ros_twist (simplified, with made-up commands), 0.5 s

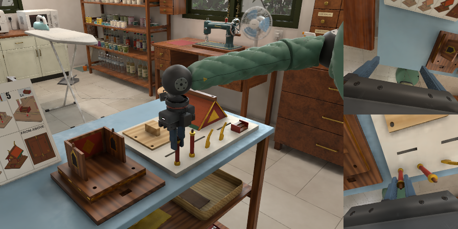R 671 -219 92, 0 0 -100, 3 -100 0, 18. L 756 325 277, 0 0 -100, 0 -100 0, 110. Camera 89 321 548, 68 -61 -41, -67 -74 -1

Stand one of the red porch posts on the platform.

right_twist: {linear: {x: 0.001, y: 0.003, z: 0.033}, angular: {x: 0.00, y: 0.00, z: 0.00}}
right_gripper: {position: 0.000}
left_twist: {linear: {x: 0.000, y: 0.000, z: 0.000}, angular: {x: 0.00, y: 0.00, z: 0.00}}
left_gripper: {position: 0.110}
